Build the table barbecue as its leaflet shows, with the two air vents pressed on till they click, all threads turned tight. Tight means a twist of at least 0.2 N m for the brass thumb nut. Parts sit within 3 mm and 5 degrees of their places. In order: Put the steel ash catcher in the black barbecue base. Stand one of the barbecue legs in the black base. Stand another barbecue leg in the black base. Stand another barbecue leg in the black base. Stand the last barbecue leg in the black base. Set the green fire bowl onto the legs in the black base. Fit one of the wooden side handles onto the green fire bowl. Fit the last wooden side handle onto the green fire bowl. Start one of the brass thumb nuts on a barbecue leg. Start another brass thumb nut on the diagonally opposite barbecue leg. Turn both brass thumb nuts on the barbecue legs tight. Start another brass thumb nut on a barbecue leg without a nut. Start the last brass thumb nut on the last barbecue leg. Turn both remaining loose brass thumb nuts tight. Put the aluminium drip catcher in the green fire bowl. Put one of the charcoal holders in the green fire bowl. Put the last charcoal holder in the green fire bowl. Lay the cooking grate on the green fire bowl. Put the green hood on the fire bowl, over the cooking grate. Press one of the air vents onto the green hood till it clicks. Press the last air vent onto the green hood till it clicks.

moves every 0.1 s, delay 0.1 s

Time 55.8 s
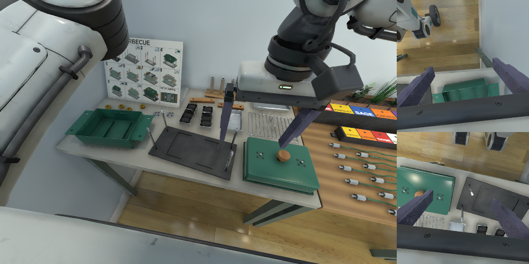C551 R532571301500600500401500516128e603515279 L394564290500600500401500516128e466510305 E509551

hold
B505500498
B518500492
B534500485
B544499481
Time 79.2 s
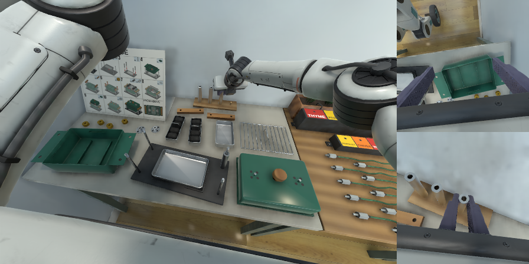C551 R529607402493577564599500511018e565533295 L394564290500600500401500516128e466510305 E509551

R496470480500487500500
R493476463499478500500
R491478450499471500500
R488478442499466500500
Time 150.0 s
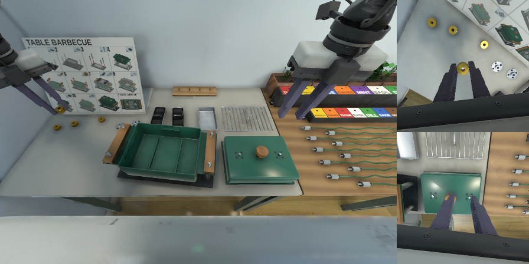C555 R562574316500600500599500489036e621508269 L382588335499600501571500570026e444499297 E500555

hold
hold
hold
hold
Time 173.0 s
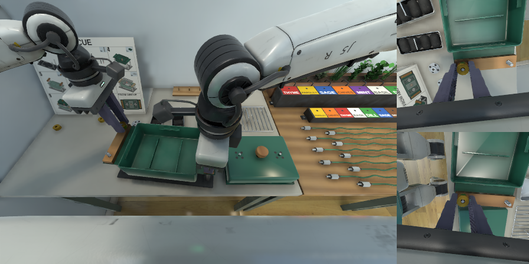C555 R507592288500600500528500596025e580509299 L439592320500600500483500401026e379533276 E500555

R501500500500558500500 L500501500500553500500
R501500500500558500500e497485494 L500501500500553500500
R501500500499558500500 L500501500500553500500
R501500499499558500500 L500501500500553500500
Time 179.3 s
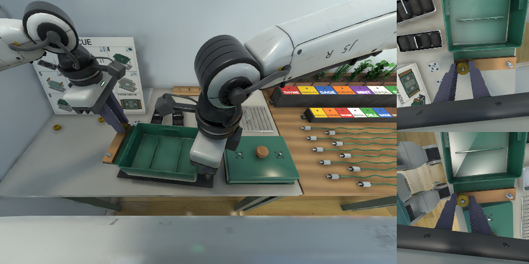C555 R507592288500600500544500590026e580508299 L439592320500600500486500401025e379533276 E500555

R501501500500559500500 L500500500500560500500e499499499
R501501500500560500500 L500500500500560500500
R501501500500560500500e495484494 L500500500500559500500
R501501500499559500500 L500500500500559500500
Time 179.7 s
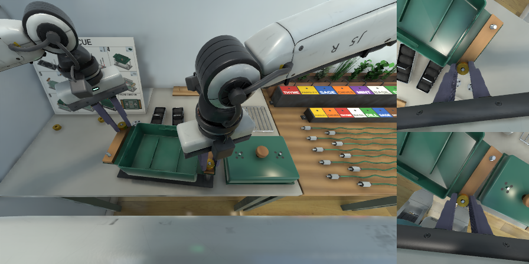C555 R507592288500600500598500521026e579503297 L439592320500600500414500449025e379533276 E500555

R501501500499559500500 L500500500500560500500
R501501500500559499500e493483492 L500500500500560500500
R501501500500560499500 L500500500500559500500e500499500
R501501500500556499510 L500500500500555500510
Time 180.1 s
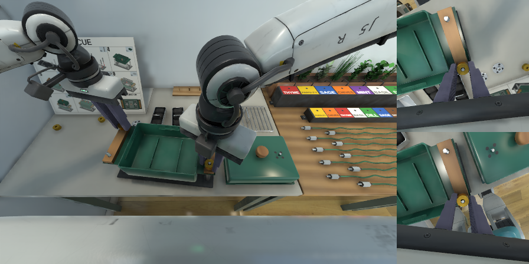C555 R508592288500600500578500437026e577496294 L439592320500600500407500536025e379534276 E500555

R501500500500534500508 L500500500500535500509
R501500500500512500500
R500500500
L500500500500500500500
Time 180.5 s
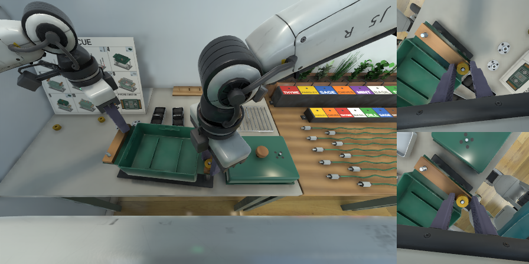C555 R508592288500600500545500411036e575492291 L439592320500600500429500571034e379534276 E500555

hold
R499500500500496500500 L500500500500496500500
R499500500500475500500 L501500500500475500500
R500500500500452500500 L500500500500453500500
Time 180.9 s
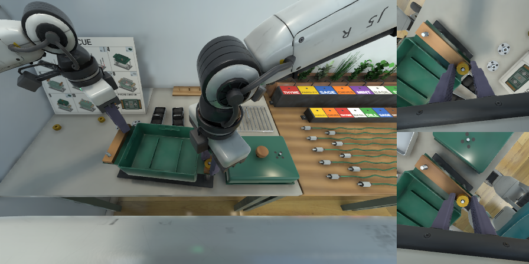C555 R508592288500600500551500414034e575492291 L439592320500600500424500566034e379534276 E500555

R501500500500443500500e504510505 L500500500500443500500e500497500
R500500500500441500500e505515507 L500500500500440500500
R500500500500440500500 L500500500500440500500
R500501500500441500500 L500500501500441500500
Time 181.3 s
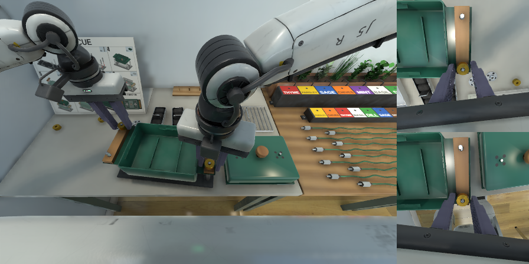C555 R508592288500600500598500483034e578497295 L439592320500600500401500486034e379533276 E500555

R500500500500441500500 L500500500500441500500
R500500500500441500500e503512505 L500500500500440499500e499497499
R500500500500441500500 L500500500500440499500
R500500500500440500500 L500500500500441500500
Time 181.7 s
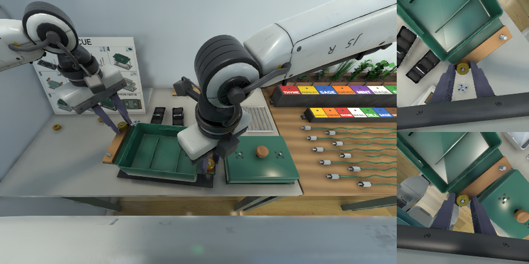C555 R508592288500600500575500566034e579505297 L439592320500600500449500414034e379533276 E500555

R500500500500440501500 L500501500500441500500
R500500500500441501500e503511503 L500500500500441500500
R500500500500441500500 L500500500500441500500
R499500500500441500500 L500500500500440500500
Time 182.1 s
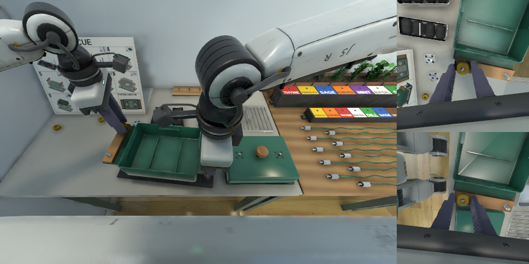C555 R508592288500600500495500600034e581511299 L439592320500600500535500406034e379533276 E500555

R500501500500441500500e501509502 L500500500500440500500e499496501
R500500500500441500500 L500500500500441500500
R500500500500440500500 L500500500500441500500
R500500500500440500500 L500500500500440500500
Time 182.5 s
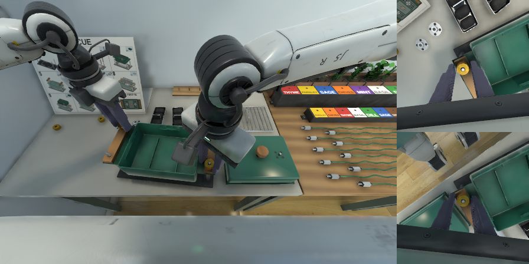C555 R508592288500600500419500559034e581515301 L439592320500600500595500469034e379532276 E500555

R500500500500441500500e500507502 L500500500500440500500
R500500500500441500500 L500500500500441500500
R500500500500441500500 L500500500500441500500
R500501500500441500500 L500500500500441500500e501495500
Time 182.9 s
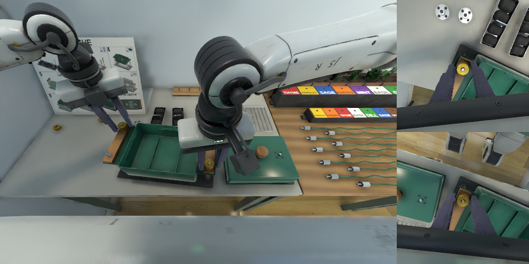C555 R508592288500600500404500473034e581519302 L439592320500600500583500556034e379532276 E500555

R500500500500440500500e499505501 L500500500500441500500
R500500500501444500487 L500499500500445500487
R500500500501466500500 L500500500500465500500
R500501500500488500500
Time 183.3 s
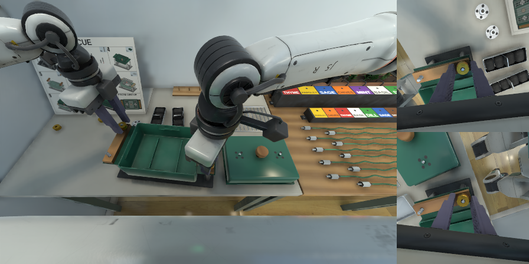C555 R508592288500600500454500411033e581522302 L439592320500600500516500599034e378530275 E500555

R500500500 L500500500
R500500500500504500500 L500500500500504500500
R500500500500525500495 L500500500500525500500
R500500500500548500500 L500500500500547500494
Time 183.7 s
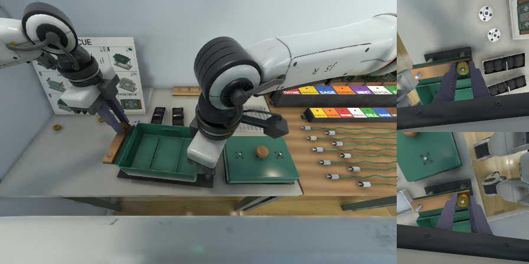C555 R508592288500600500452500412025e581523302 L439592320500600500518500598026e378530275 E500555

R500500500500558500500e499490498 L500500500500557500500
R500500500500559500500 L500500500500559500500
R500500500500559500500 L500500500500560500500
R501500500500559500500 L500500500500560500500
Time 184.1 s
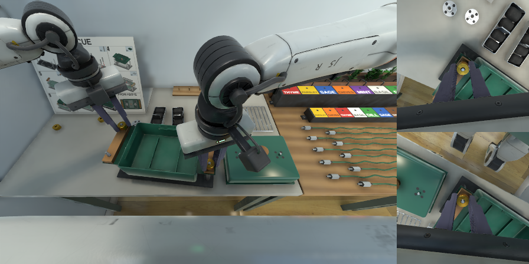C555 R508592288500600500402500479025e581519302 L439592320500600500586500551026e379531275 E500555

R501500500500560500500 L500500500500559500500
R501500500500560500500e501488497 L500500500500559500500e499498501
R501500500500559500500 L500500500500560500500
R501500500500559500500 L500500500500560500500
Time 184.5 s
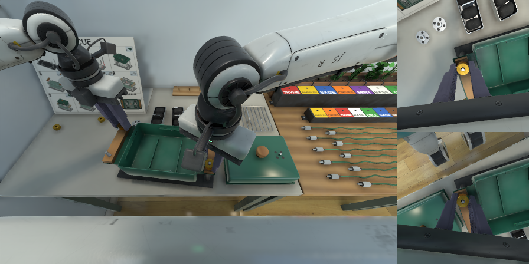C555 R507592288500600500422500563025e581516301 L439592320500600500593500464026e379532276 E500555

R501500500500560500500 L500500500500559500500
R501500500500560500500e500488497 L500500500500559500500
R501500500500559500500 L500500500500560500500
R501500500500559500500 L500500500500560500500
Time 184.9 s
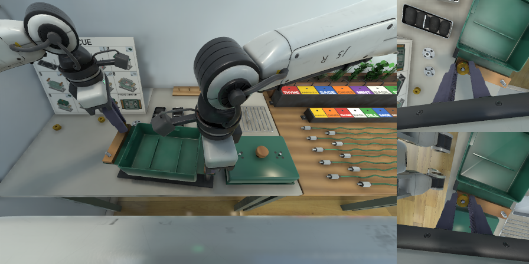C555 R507593288500600500501500600025e580512300 L439593320500600500531500405026e379533276 E500555

R501500500500560500500e499487495 L500500500500559500500e499499499
R501500500500560500500 L500500500500559500500
R501500500500559500500 L500500500500560500500
R501500499500559500500 L500500500500560500500
